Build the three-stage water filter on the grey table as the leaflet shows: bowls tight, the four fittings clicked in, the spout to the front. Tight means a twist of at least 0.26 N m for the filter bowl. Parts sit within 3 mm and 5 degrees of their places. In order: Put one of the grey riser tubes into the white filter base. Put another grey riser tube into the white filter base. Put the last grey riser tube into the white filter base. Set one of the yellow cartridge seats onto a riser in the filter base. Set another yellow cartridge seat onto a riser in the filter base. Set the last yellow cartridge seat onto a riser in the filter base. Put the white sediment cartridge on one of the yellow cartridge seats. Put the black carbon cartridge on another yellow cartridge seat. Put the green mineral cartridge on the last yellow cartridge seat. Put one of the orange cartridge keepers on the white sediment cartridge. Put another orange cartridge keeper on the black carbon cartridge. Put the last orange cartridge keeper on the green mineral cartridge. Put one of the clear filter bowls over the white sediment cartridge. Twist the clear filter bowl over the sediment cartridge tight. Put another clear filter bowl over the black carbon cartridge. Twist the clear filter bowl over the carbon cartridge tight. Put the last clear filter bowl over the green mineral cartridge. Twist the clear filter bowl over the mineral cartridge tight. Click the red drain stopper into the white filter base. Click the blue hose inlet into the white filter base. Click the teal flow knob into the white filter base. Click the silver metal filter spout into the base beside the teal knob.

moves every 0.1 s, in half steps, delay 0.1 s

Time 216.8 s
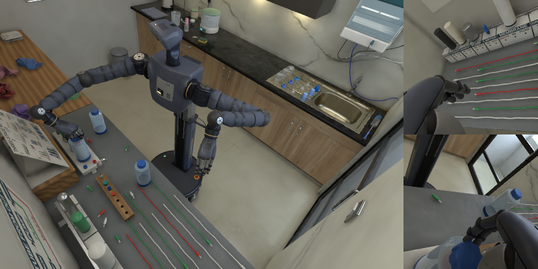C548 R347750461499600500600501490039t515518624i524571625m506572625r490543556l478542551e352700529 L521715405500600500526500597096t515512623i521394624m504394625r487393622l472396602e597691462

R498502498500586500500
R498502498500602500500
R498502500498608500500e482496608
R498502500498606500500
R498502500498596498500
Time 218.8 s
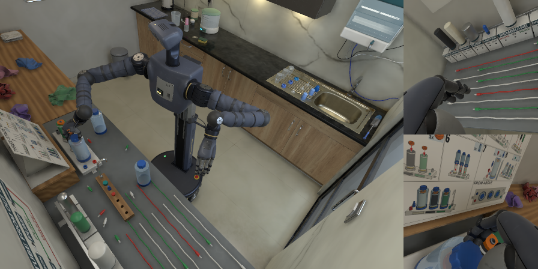C548 R347750460499600499402500517039t515518624i523572626m506573625r490543556l478542551e351704535 L521715405500600500526500597096t515512623i521394624m504394625r487393622l472396602e597691462

hold
R500498500500500500500
hold
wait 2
R502500500502498500500t503528493i498485496m500486495
R504502500502494498500t501512498i499494498m500494498
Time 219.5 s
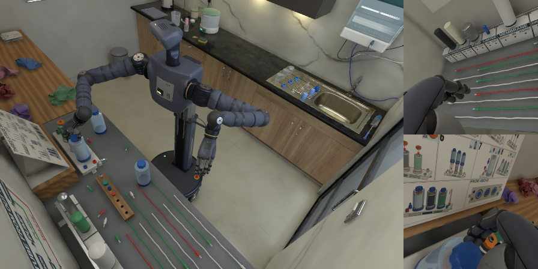C548 R347750460499600499401499517039t516518624i523572626m506573625r490543556l478542551e351704534 L521715405500600500526500597096t515512623i521394624m504394625r487393622l472396602e597691462

R504502502502492498500t500499500i500501500m500501500
R504502502500486500500t500498500i500502500m500502500
R502502500500468500500t499497500i500502500m500502500
R502502500500448500500t499496500i500503500m500503500
R502500500500426500500t499493500i500508500m500508500r500498504l501498502
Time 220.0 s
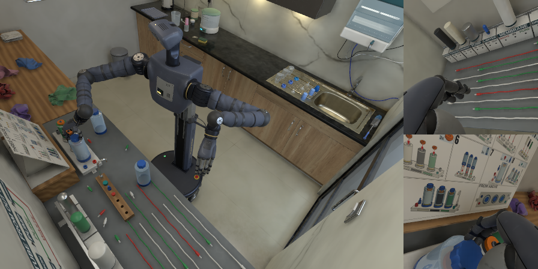C548 R347751460500600500401500485049t516514624i524577626m506577626r490543556l478542551e350703540 L521715405500600500526500597096t515512623i521394624m504394625r487393622l472396602e597691462

R500500500500410498500t499496500i500508500m500508500r500499503l500499503e484480580
R500500502500404498500i500505500r500498507l501498505
R500498502498402500500i500501500m500501500l500499503
R498498502498402500500t500501500i500499500m500499500r500500504
R498498502498404500500r500500502l500500502e498474550
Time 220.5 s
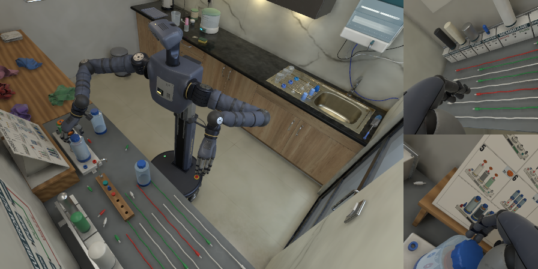C548 R348751460500600501444501417058t515510624i524583626m506583626r490541563l478540556e347699560 L521715405500600500526500597096t515512623i521394624m504394625r487393622l472396602e597691463

R498498500498414498500r500500502
R498496498498422498500
R498498498498426500500r500500502l501500502
R496498500498426500500
R498500500500424500500
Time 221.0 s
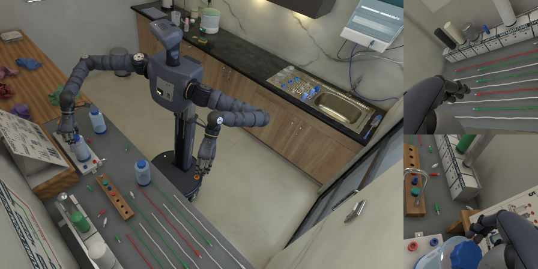C548 R347751461500600500517500402057t515511624i524583626m506583626r490541566l479540559e347697563 L521715405500600500526500597096t515512623i521394624m504394625r487393622l472396602e597691462

R500500500500416500500l500499501
R500500500500408500500e502510436
R500500498500404500500
R500498498500402500500
R502500500500402500500
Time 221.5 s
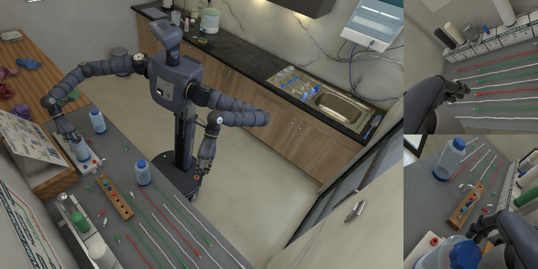C548 R347750460500600499586500449057t515511624i524583626m506583626r490541566l478539560e348700544 L521715405500600500526500597096t515512623i521394624m504394625r487393622l472396602e597691463

R502500500500404500500e522484396
R500498500502416502500
R498496500502432502500
R500500502502460502500
R500500502502486502500
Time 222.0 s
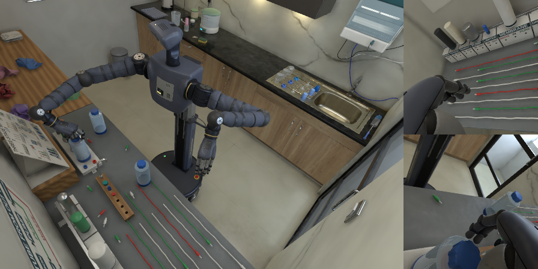C548 R348750460501600499599499516057t515511624i524583626m506583626r490541566l478539560e354697524 L521715404500600500526500597096t515512623i521394624m504394625r487393622l472396602e597691462

hold
hold
hold
hold
R500500500500502500500t500505500i500495500m500495500
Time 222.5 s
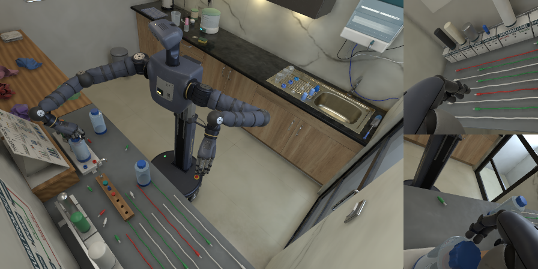C548 R347750460500600500599500516057t515511624i524583626m506583626r490541566l478539560e354697523 L521715405500600500526500597096t515512623i521394624m504394625r487393622l472396602e597691462

R500500500500506500500
R498500502500508500500t500505500i500495500m500494500
R498500502500506500500t500504500i500495500m500494500
R500500500500506500500t500504500i500494500m500494500
R502500498500512500500t500504500i500494500m500497500
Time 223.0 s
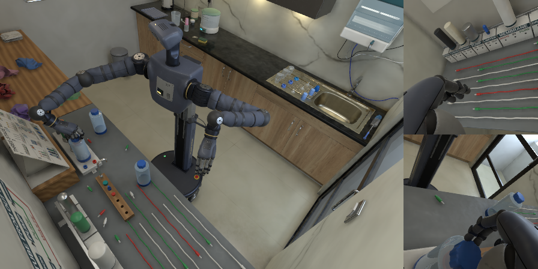C548 R347750461500600500599500510043t515517625i524575626m506575626r490541566l478539560e354698525 L521715405500600500526500597096t515512623i521394624m504394625r487393622l472396602e597691462

R500500500500530500500t500505499i500497499m500497498
R500502500500550500500t501518496i499492498m500492497r500500497l501501498e480500550
R500502502500570500500t504529493i498487497m500487496
R500500502498588500500t505532492i498485497m500486496r500500497l501501497
R500500502498596500500t505532491i498484496m500485495r500500497
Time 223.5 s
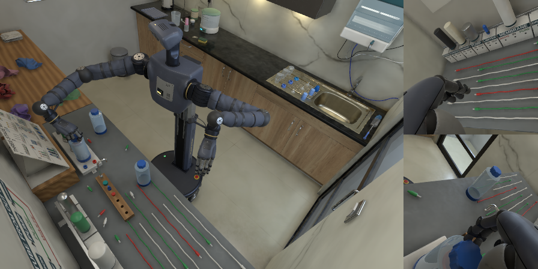C548 R347751460500600500591500458039t513519624i524573625m506573625r490541564l479540557e348699541 L521715405500600500526500597096t515512623i521394624m504394625r487393622l472396602e597691462

R500500502500596500500r500500497l500500498
R502500502500594500500t506532491i498483496r500500497l500500498e492484584
R502500502498590500500r500500497l500500498
R502500502498584500500
R502500500500576500500t507532490r500501497l500501498
